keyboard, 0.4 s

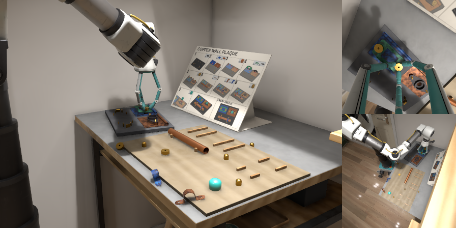R -104 359 1270, -1 100 0, 55 0 -83, 22, tips 0 -17 199, 15 8 199, -16 8 200. Base. Camera 406, 0 29 96, 100 1 0

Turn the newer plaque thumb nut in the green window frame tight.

> z6 thumb 0 -5 0 index 3 2 1 middle -3 3 0
